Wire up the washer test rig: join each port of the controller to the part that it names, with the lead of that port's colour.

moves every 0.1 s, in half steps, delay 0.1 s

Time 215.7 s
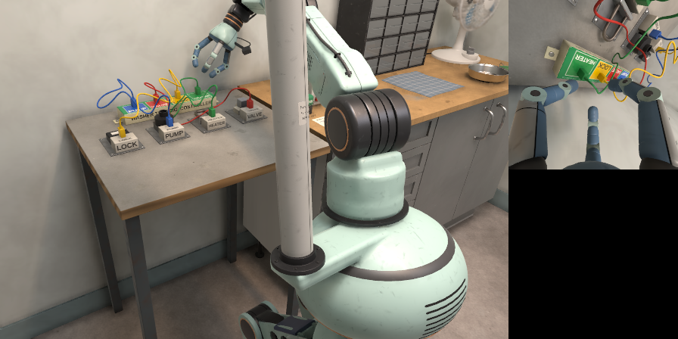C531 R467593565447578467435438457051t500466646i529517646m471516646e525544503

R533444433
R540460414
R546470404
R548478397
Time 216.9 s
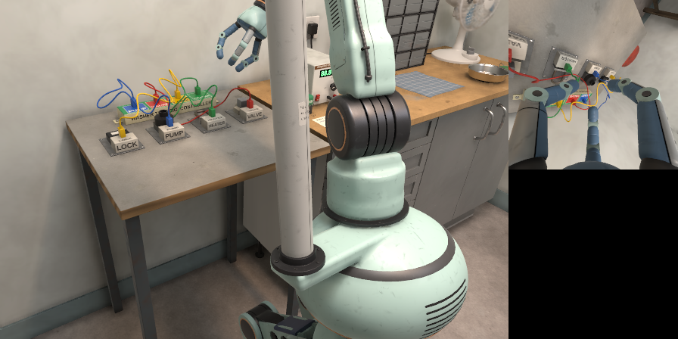C531 R489575518447578468435437457050t500467647i529517647m471516646e538492461

hold
hold
hold
hold
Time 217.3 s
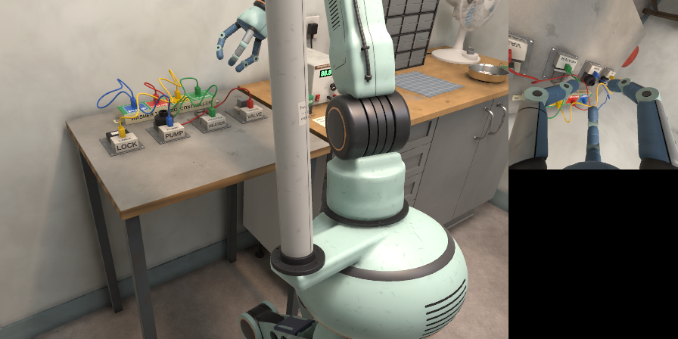C531 R489575518447578467435437457050t500467647i529517647m471516646e538492461

hold
hold
hold
hold
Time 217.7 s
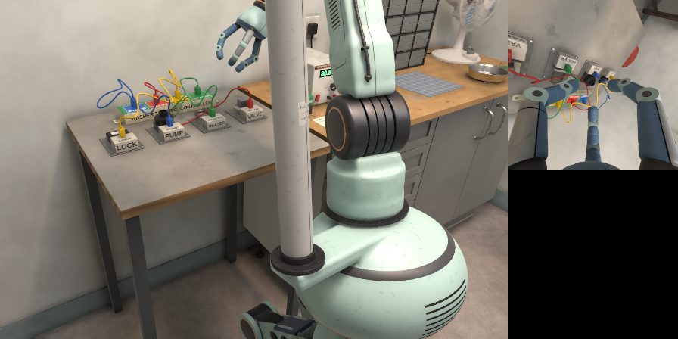C531 R489575518447578467435437457050t500467647i529517647m471516646e538492461

hold
hold
hold
hold
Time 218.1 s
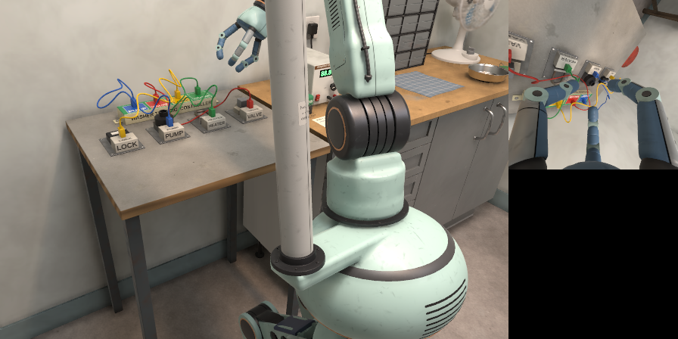C531 R489575518447578467435437457050t500467647i529517647m471516646e538492461

done
